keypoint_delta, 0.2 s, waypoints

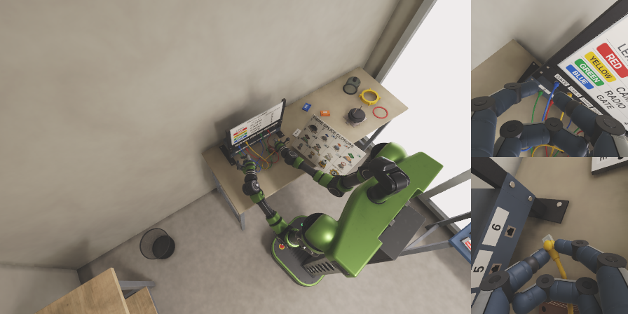R 239 1640 936, -2 68 73, 77 48 -42, 0, tips 0 -8 146, 12 14 145, -12 -22 98. L -28 1401 678, -40 55 74, 51 -53 67, 0, tips 0 13 146, 12 -21 146, -12 22 97. Base. Camera 2552, -4 89 45, 100 5 0

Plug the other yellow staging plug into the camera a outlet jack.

R516506497443478504453485513t500525486i500471484m500500499 L499500500501501501501501501t500500500i500499500m500500500 B500500500
